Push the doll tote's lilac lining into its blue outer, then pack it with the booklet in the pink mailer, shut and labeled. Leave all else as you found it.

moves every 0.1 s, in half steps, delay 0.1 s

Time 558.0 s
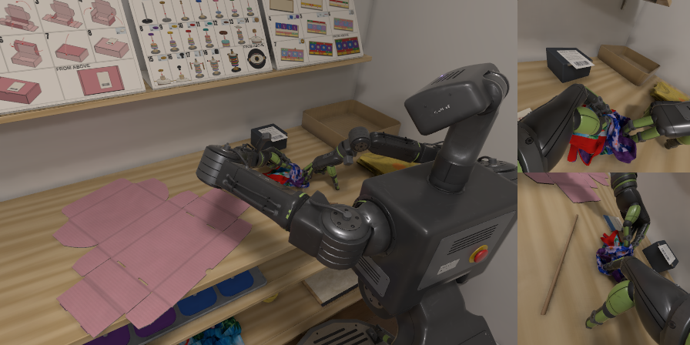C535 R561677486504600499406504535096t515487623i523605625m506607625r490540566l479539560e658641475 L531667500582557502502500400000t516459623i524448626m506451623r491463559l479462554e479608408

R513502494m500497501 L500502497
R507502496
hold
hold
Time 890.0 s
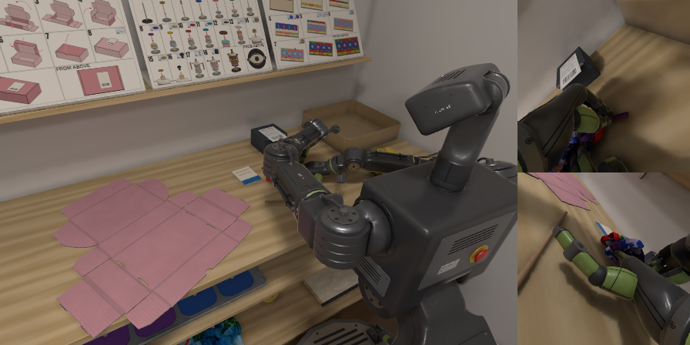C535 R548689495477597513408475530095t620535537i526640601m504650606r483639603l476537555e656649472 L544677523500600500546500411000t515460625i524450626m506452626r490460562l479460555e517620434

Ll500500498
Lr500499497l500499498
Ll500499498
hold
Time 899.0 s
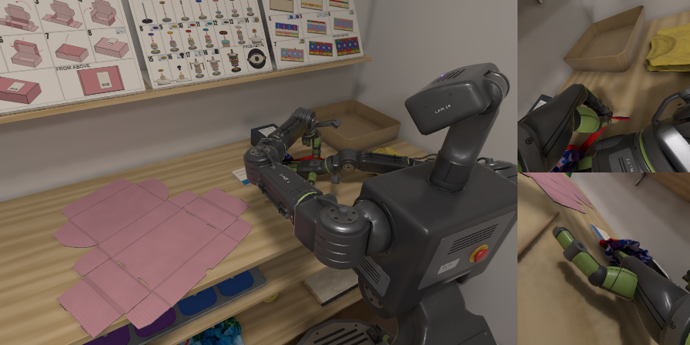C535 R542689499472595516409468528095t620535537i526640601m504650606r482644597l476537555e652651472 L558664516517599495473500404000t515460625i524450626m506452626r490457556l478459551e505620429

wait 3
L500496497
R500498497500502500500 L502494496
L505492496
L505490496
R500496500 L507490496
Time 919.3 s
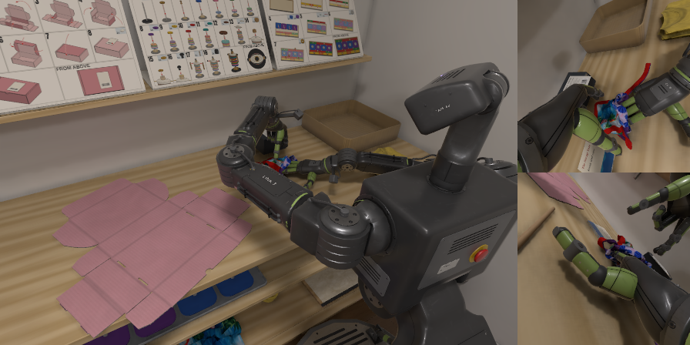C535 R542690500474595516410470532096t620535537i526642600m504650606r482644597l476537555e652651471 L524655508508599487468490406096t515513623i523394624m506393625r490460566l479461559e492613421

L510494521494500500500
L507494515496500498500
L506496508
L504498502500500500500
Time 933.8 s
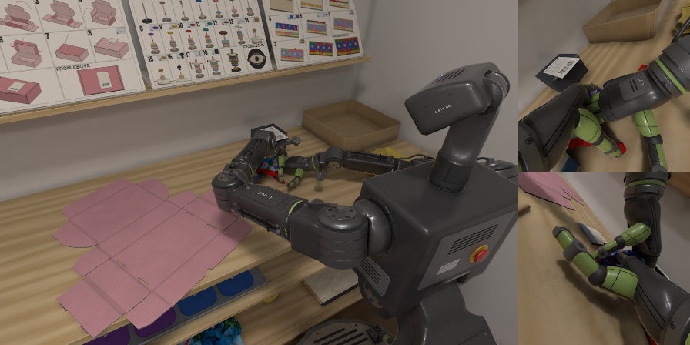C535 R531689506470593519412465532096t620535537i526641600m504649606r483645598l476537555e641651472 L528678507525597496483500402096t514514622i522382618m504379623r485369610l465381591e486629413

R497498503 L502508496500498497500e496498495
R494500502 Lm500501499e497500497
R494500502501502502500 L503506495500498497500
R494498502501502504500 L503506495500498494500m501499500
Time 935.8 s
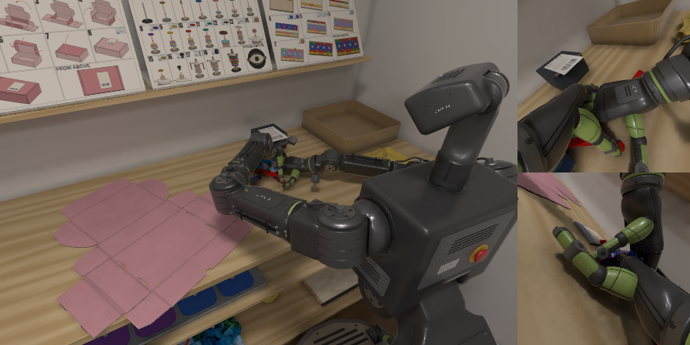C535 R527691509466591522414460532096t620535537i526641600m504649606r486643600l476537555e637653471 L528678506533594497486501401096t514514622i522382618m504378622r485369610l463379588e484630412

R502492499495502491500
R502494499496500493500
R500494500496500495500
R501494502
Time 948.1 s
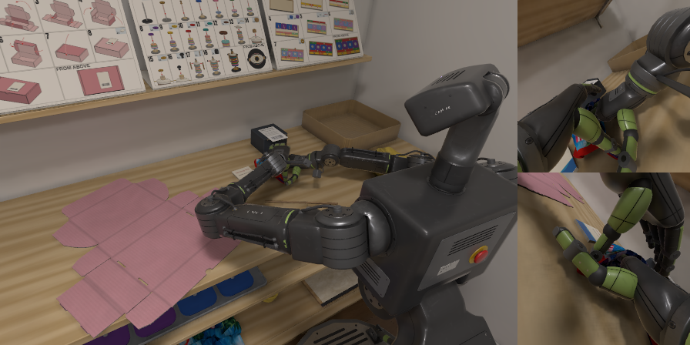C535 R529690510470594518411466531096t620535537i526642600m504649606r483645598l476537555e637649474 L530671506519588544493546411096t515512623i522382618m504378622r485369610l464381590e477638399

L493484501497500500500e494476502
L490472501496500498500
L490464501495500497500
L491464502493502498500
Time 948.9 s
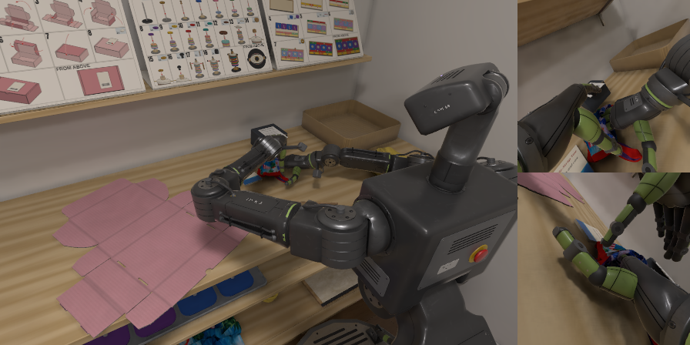C535 R529690510470594518411466531096t620535537i526642600m504649606r483645598l476537555e638649473 L526661507521591536493538408096t515512623i522382618m504378622r485369610l464381590e475625401

R509498498 L497474513487500503500
R510496497 L499474514487500503500e515464524
R510498497 L497472515488500505500e518464527
R507498496 L499472514488500505500
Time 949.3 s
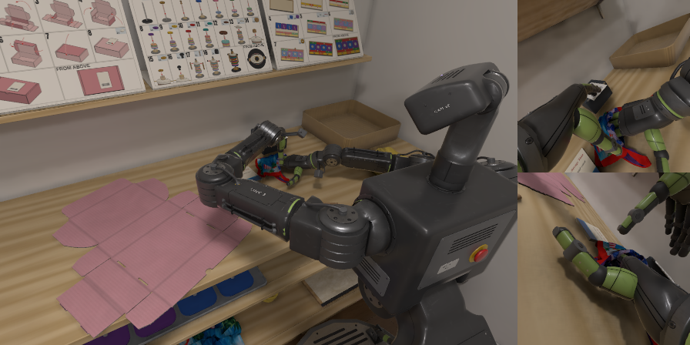C535 R531690509472594518411467531096t620535537i526642600m504649606r483645598l476537555e640648473 L524655511518595525493527404096t515512623i522382618m504378622r485369610l464381590e479615408

R509498495499500498500 L500478513487498503500
R510494497 L504474515488496505500
R510498497 L512482514491494505500
R510498497 L519486513493492504500
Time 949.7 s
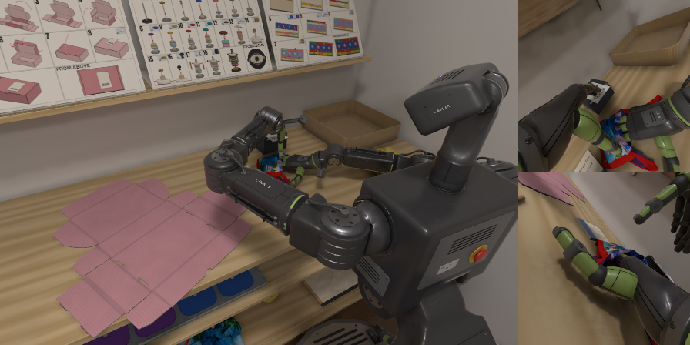C535 R533690509472594517410468531096t620535537i526642599m504649606r483645598l476537555e641649474 L524651513515597517493519402096t515512623i522382618m504378622r485369610l464381590e482612412

R510496497500498500500 L526492512493492504500
R512498495 L530494514495490504500
R512498495500498500500 L531496515495490504500
R512498495500498500500 L530494514495490504500
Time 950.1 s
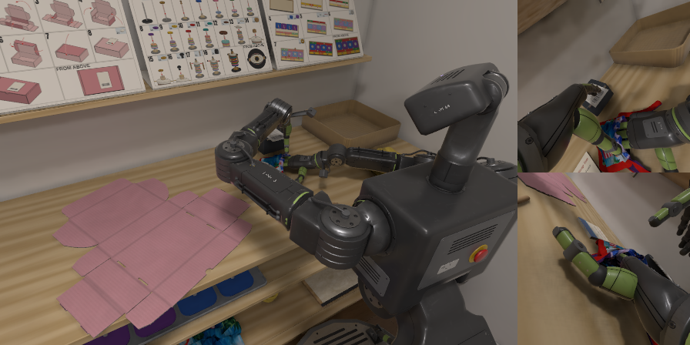C535 R535690508472594517410468530096t620535537i526642599m504649606r483645598l476537555e643648474 L529650517512598513499513401096t515512623i522382618m504378622r485369610l464381590e488609418

R510496497500498500500 L529494512495490504500
R510498497500498500500 L527496511497492503500
R509498498500498500500 L521496509497494503500
L512496505498496501500
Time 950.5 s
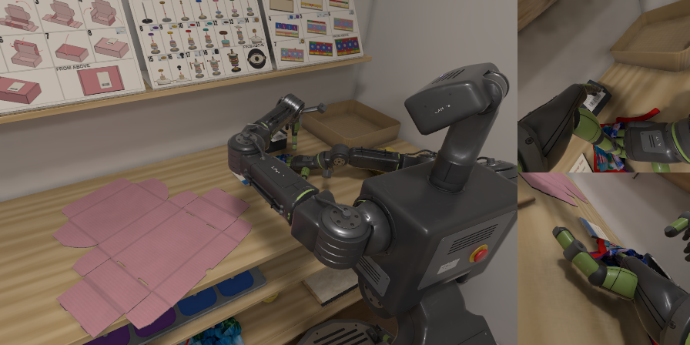C535 R537690508472594516410468529096t620535537i526642599m504649606r483645598l476537555e646648474 L535649520509599510506510401096t515512623i522382618m504378622r485369610l464381590e495607423

hold
R500498497 L502498499500498500500
hold
hold
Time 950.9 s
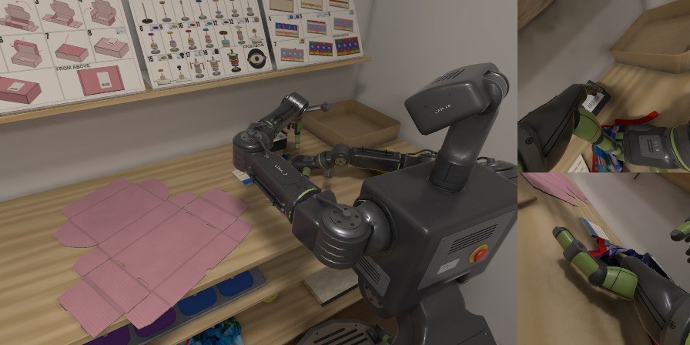C535 R538690508472594516410468528096t620535537i526642599m504649606r483645598l476537555e646648474 L537649521508599509508509401096t515512623i522382618m504378622r485369610l464381590e497607425

L502500499t500491501i501521507m502520503r500525510l503519512
L503502500500498500500i501523508r503572501l510559510e508494506
L505508503498494501500t500492501i501519505r505585464l514576480
L507510505498492501500t500496500i500509501m500505500r504557445l510553456
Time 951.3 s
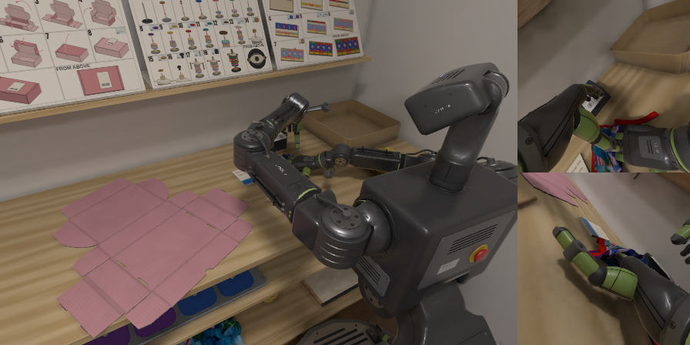C535 R538690508472595516410468528096t620535537i526642599m504649606r483645598l476537555e646648474 L537649521508599509509508401094t515506624i523399624m506394625r486403621l469407604e498606425

R500498497 L508512506498492501500t500497500i500505500m500505500
L509512508498492501500t500497500i500505500m500505500
L509514508498492501500t500496500i500505500m500505500r500500497
L509514508498492501500t500495500i500505500m500505500
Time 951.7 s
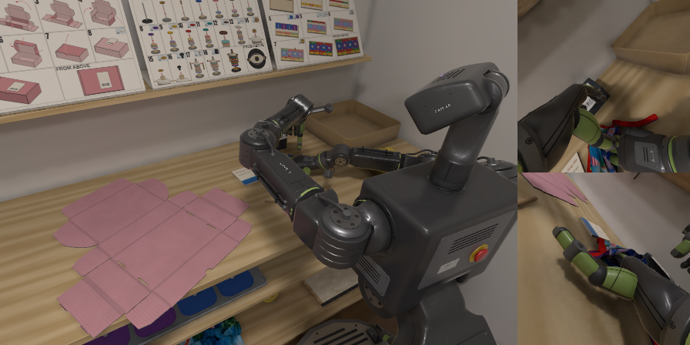C535 R538690508472595516410468528096t620535537i526642599m504649606r483645598l476537555e646648474 L539653523506599508516507402078t515500624i523410625m506402625r490460566l478460560e503607428

L508514506500490503500t500495500i500505500m500505500
L508512506500490503500t500495500i500505500m500505500
L506510508498492501500t500495500i500505500m500505500
L507508505498494501500t500495500i500505500m500505500
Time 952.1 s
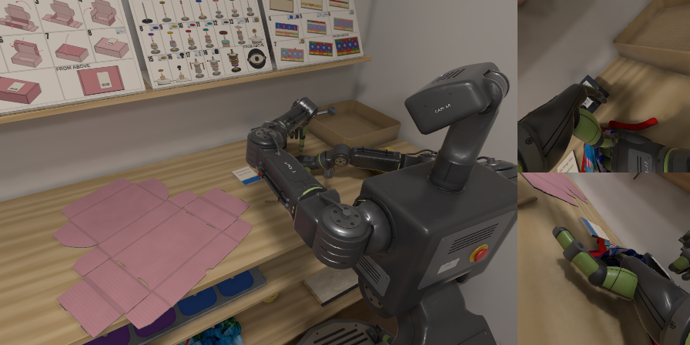C535 R538690508472595516410468528096t620535537i526642599m504649606r483645598l476537555e646648474 L541656525504600507523506403066t515493624i523416625m506409625r490460566l478460560e507608430

L504506502498496501500t500496500i500505500m500505500
Lt499496500i500505500m500505500
Lt499496500i500505500m500505500
L499498498t500496500i500505500m500505500
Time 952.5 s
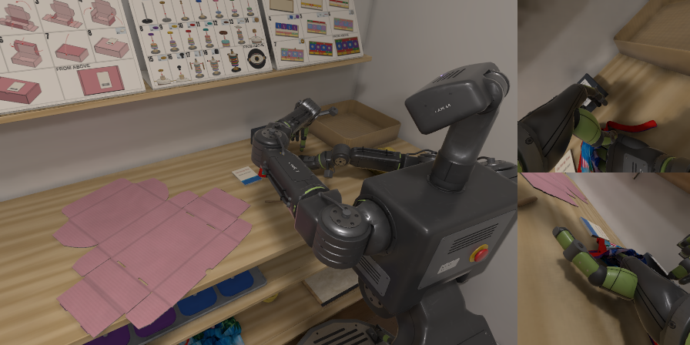C535 R538690508472595516410468528096t620535537i526642599m504649606r483645598l476537555e646648474 L542658526503600506525505403056t515489624i523422625m506414625r490460566l478460560e509608431

Lt500496500i500505500m500505500
Lt500496500i500505500m500505500
Lt500496500i500505500m500505500
Lt500496500i500505500m500505500
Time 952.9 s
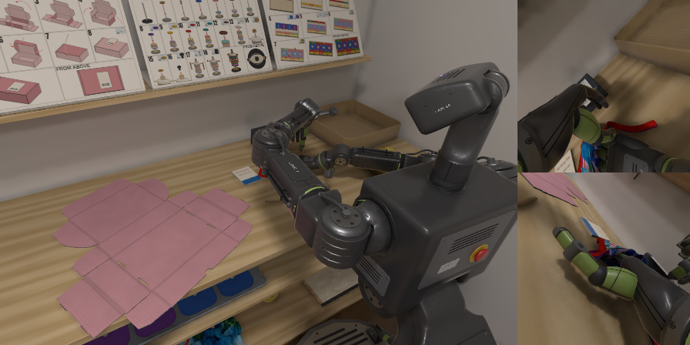C535 R538690508472595516410468528096t620535537i526642599m504649606r483645598l476537555e646648474 L542658526503600506525505403044t515484624i523428625m506421625r490460566l478460560e509608431

Lt500496500i500505500m500505500
Lt500496500i500505500m500505500
Lt500496500i500505500m500505500
Lt500495500i500505500m500505500
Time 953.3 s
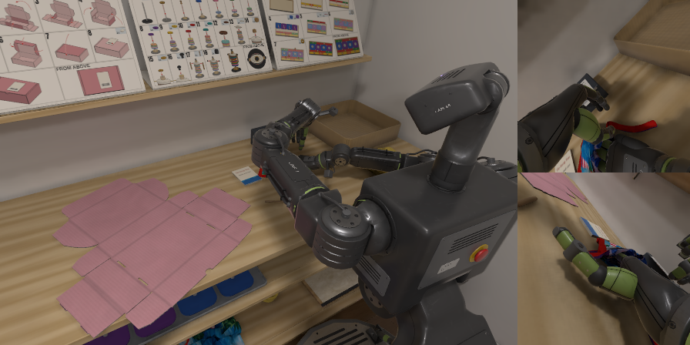C535 R538690508472595516410468528096t620535537i526642599m504649606r483645598l476537555e646648474 L542658526503600506525505403033t515479624i523435625m506427625r490460566l478460560e509608431

Lt500495500i500505500m500505500
L500498497t500495500i500505500m500505500
L500502497t500495500i500505500m500505500
L500510497t500495500i500506500m500505500
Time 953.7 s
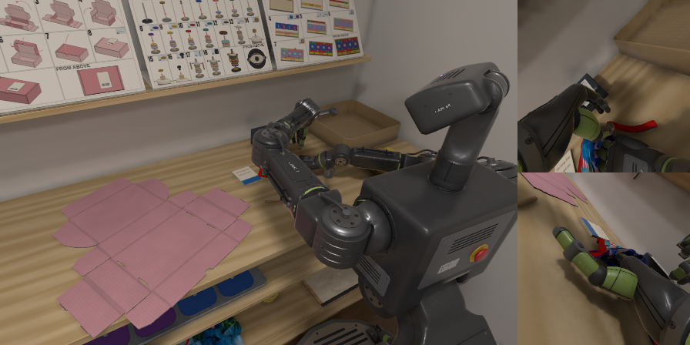C535 R538690508472595516410468528096t620535537i526642599m504649606r483645598l476537555e646648474 L542658526503600506525505403021t515474624i523441626m506434625r490460566l478460560e509608431

L499518496t500495500i500506500m500505500
L499524496t500495500i500506500m500505500
L497528497t500495500m500505500
L500530497t500495500m500505500
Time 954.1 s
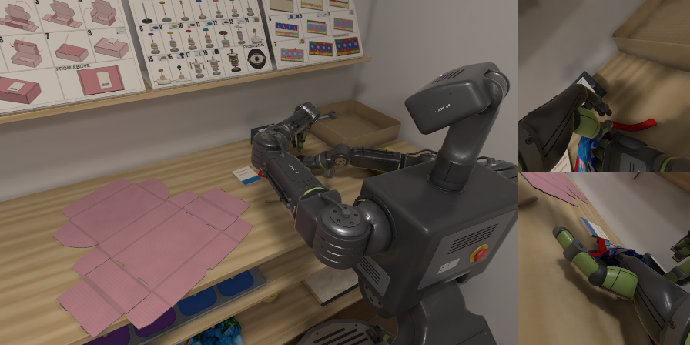C535 R538690508472595516410468528096t620535537i526642599m504649606r483645598l476537555e646648474 L542663526503600506525505403007t515467625i524448626m506441625r490460566l478460560e509612431

L500530497t500495500m500505500
L500530497t500495500m500505500
L499528498t500495500m500505500
L499526496t500496499i500502499m500502499e502510499
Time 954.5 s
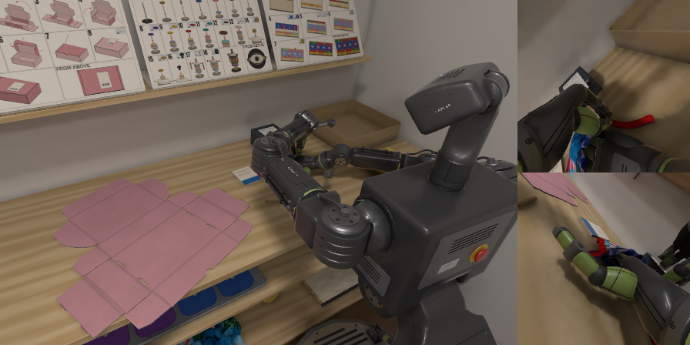C535 R538690508472595516410468528096t620535537i526642599m504649606r483645598l476537555e646648474 L542669526503600506525505403000t515462625i523450626m506446626r490460566l478460560e509615431

L499518496t501482493i498508496m500508495r500499498l501500498
L500510497t504470485i496515493m499514492r500500497l501500497
L500506497t503476489i496512495m499511495r500500497
Lt502486494i499508496m499506497r500500497l501500497
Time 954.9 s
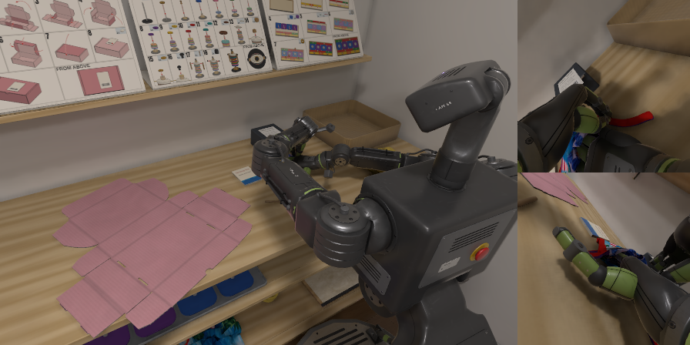C535 R538690508472595516410468528096t620535537i526642599m504649606r483645598l476537555e646647473 L542674526504600506525505403000t514456623i520449625m506451624r490460564l479460558e510616431

Lt501495498i503505499m500501500r500500497
Lt500500499i502501499m499498500r500500497l500500498
Lr500500497l500500498
Lr500499498l500499498
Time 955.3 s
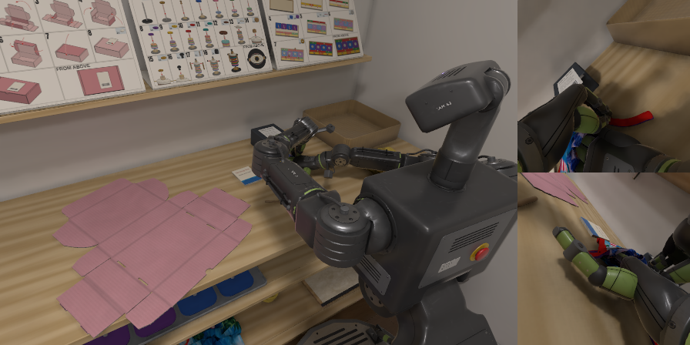C535 R538690508472594516410468528096t620535537i526642599m504649606r483645598l476537555e646647473 L542674526503600506525505403000t515457623i524450626m506450625r490460561l479460555e510616431

R502496499 Lr500498500l500499499
R502496496 L503498495
R505496493 L505498493i501499500l500500501
R507496489 L506498492r500500501
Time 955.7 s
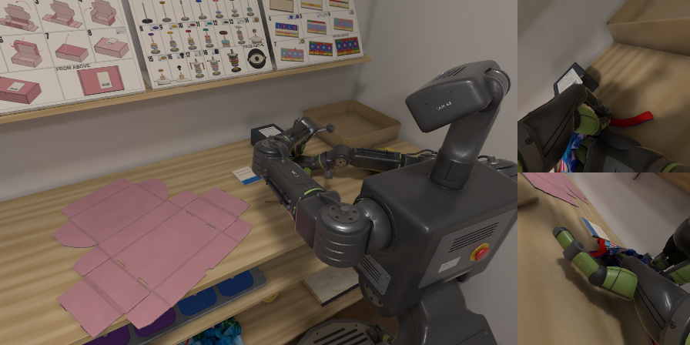C535 R538690507471594517410468528096t620535537i526642599m504649606r483645598l476537555e647648473 L542674526504600506525505403000t514458623i523452625m506449624r490458560l478459554e510616431

R507498484 L506498492m500501500
R507498481 L508498494t500498499i500498500
R510498481 L508498494
R509498482 L509498492
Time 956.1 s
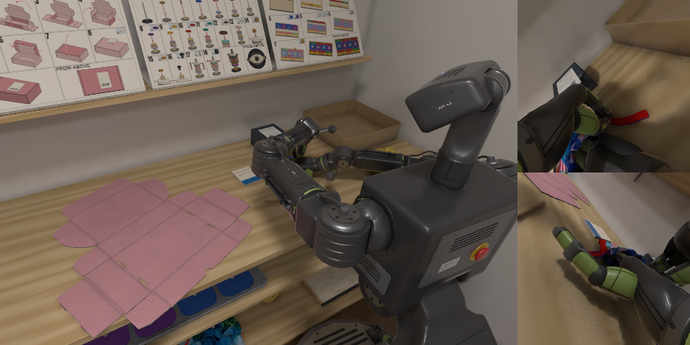C535 R540690505472594516410468528096t620535537i526642599m504649606r483645598l476537555e649649473 L543674525503600506525505403000t514459623i524452625m506449624r490459560l478459555e509616431

R507498481 L509496492
R507498481 L509496492
R509498482 L509496492
R509498482 L508496494
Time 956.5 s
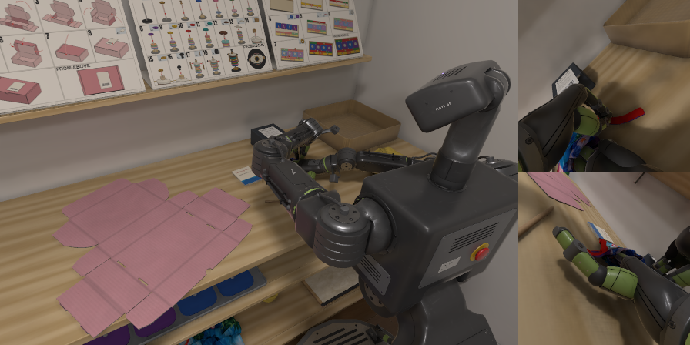C535 R542690501472594516410468528096t620535537i526642599m504649606r483645598l476537555e652650471 L546674523503600506525505403000t514459623i523452625m506450624r490459560l478459555e509616431

R506498485 L506496495
R504498489 L503498495
R502498493 L502498496
hold
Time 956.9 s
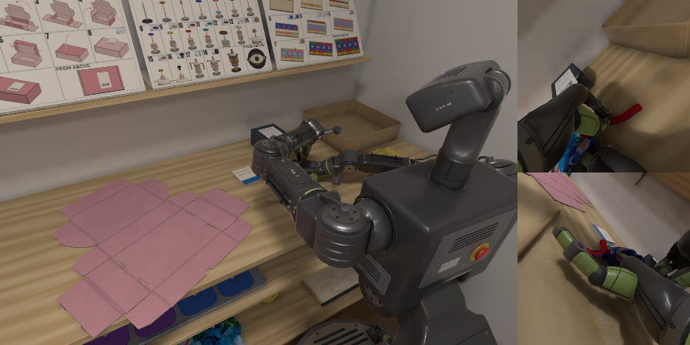C535 R543690498471594516410468528096t620535537i526642599m504649606r483645598l476537555e653651471 L547674523503600506525505403000t514459623i523452625m506450624r490459560l478459555e509616431

R500498497 L500498497
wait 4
R497498497 L497498497
hold
hold
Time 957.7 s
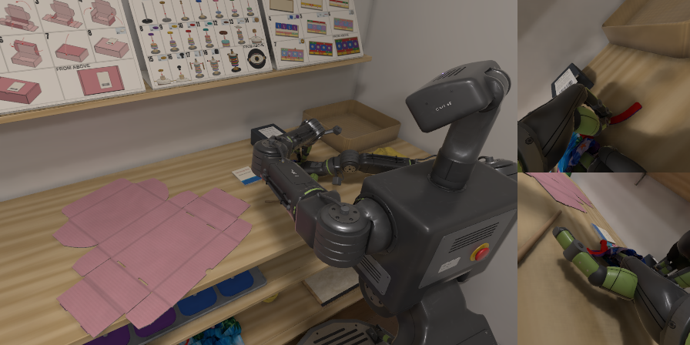C535 R543690498472595516410468528096t620535537i526642599m504649606r483645598l476537555e654651471 L547674523503600506525505403000t514459623i523452625m506450624r490459560l478459555e509616431

hold
L497498497500504500500
L496500498497510500500
L492502499496516501500
L492506499494520502500
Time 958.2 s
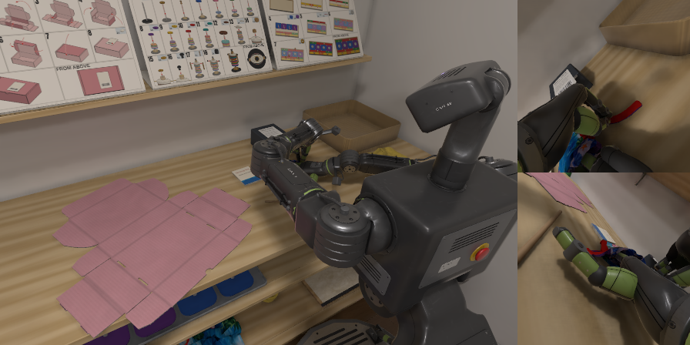C535 R543690498472595516410468528096t620535537i526642599m504649606r483645598l476537555e653651471 L546674523503600504518503402000t514459623i523452625m506450624r490459560l478459555e508617431

L492508499494518500500
L493510498496514501500
L496510498498508501500t501497499i501500500
L500510497t503482493i498509496m500507496
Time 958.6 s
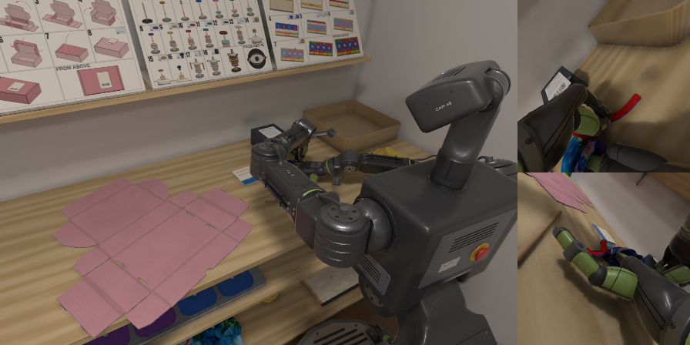C535 R543690498472595516410468528096t620535537i526642599m504649606r483645598l476537555e653651471 L545677523503600500508500400000t514459623i523452625m506450624r490459560l478459555e508618431

L500508497t505467483i494516491m499514491
L500504497t507461476i492519489m498518489r500499498l501500498
Li492517490m498517490
Lt506465478r500499497l500499498
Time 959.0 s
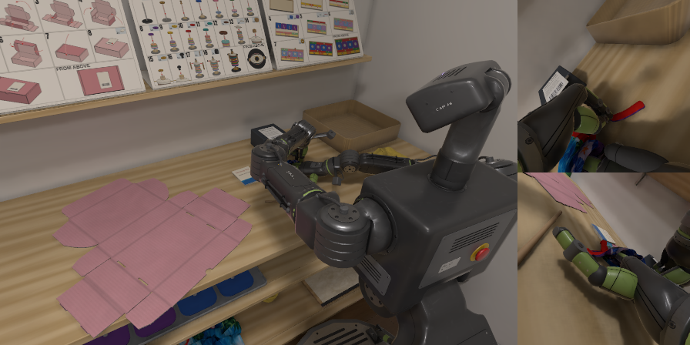C535 R543690498472594516410468528096t620535537i526642599m504649606r483645598l476537555e653651471 L545678523503600500507500400000t515453621i524455624m506451623r490458559l479459554e508619431

L500502497l500499498
Li492518490r499499498
hold
L502502496
L505502496
L506502495
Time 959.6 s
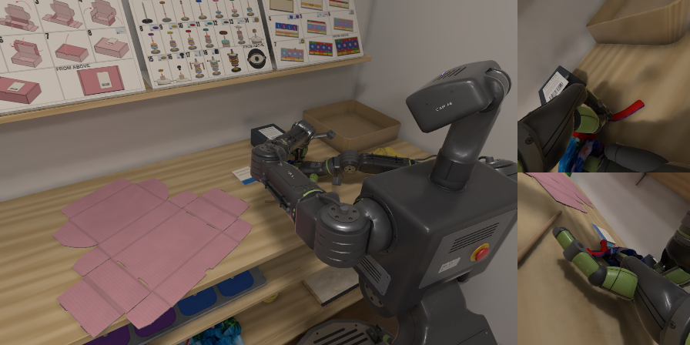C535 R543690498472595516410468528096t620535537i526642599m504649606r483645598l476537555e653651471 L545678523503600501507500400000t515452622i524455624m506452623r490457556l478458551e509619431

R499498498501500502500 L510502494r500500499
L512502493
L513502494
L512502495
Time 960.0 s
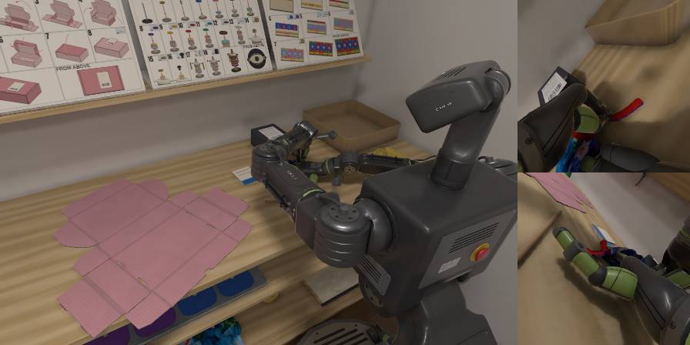C535 R543690498471594517410467528096t620535537i526642599m504649606r483645598l476537555e653651470 L547678522503600501507500400000t515452622i524455624m506452623r490457556l478458551e509619431

R499496498501500502500 L510502494e504496502
L510502494e504496502
R499498498 L512502493e504500502
R497498500500502503500e500498503 L512502493e504502505
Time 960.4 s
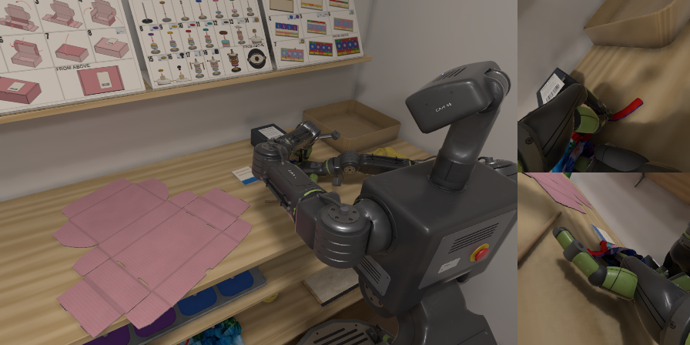C535 R543690498470594517410466528096t620535537i526642599m504649606r483645598l476537555e654652470 L549678521503600501507500400000t515452622i524455624m506452623r490457556l478458551e510618431

R497496500 L510502494e505502503
R497496500501502502500 L510502494e507502505
R496496498501504502500 L510502494
R496496498 L510502494
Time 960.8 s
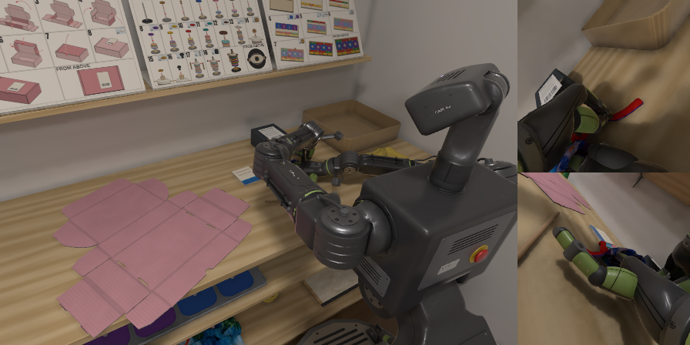C535 R542690498469593518411465529096t620535537i526642599m504649606r483645598l476537555e653652471 L551678521503600501507500400000t515452622i524455624m506452623r490457556l478458551e510618432

R496496498501502502500 L512504493
R497498500501502502500 L512504493
R496498498501502502500 L510502494
R497498500501502502500 L509502495
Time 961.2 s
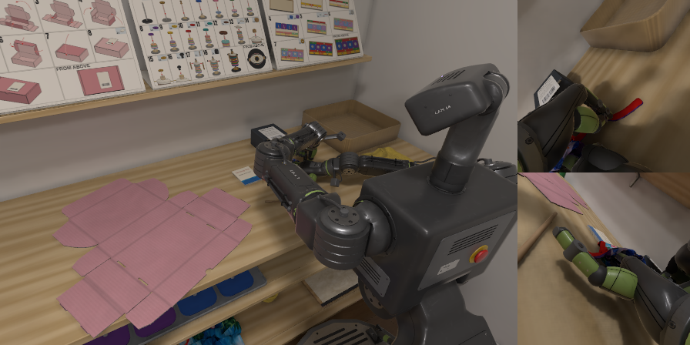C535 R541689498468593519412464531096t620535537i526642599m504649606r483645598l476537555e653653470 L553678520503600501507500400000t515452622i524455624m506452623r490457556l478458551e511618432

R499498498
hold
L502504496
hold
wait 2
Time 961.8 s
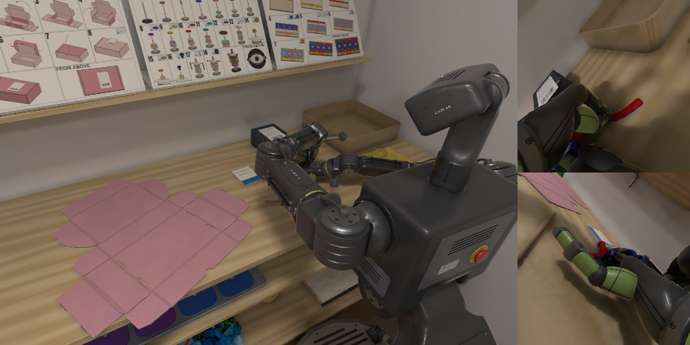C535 R541689498468593519413463531096t620535537i526642599m504649606r483645598l476537555e653654470 L555678520503600501507500400000t515452622i524455624m506452623r490457556l478458551e511618432

R497498500
R496498501500502500500
R494498502
R493498504498502501500
R490496506498502501500
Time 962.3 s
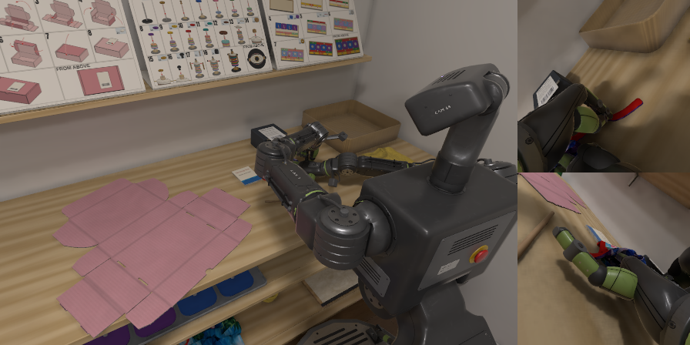C535 R540689499468593519413463533096t620535537i526642599m504649606r483645598l476537555e651654470 L555678520503600501507500400000t515452622i524455624m506452623r490457556l478458551e512618432

R488496505498504501500
R488498505
R490500506500502500500
R490498506500502500500
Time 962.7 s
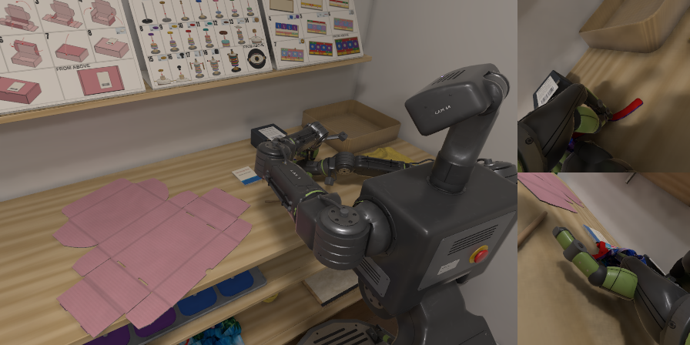C535 R537689501468593519414463535096t620535537i526642599m504649606r483645598l476537555e649655470 L555678520503600501507500400000t515452622i524455624m506452623r490457556l478458551e512618432

R488496505500504500500
R490496506498504501500
R490498506
R490498503498502501500
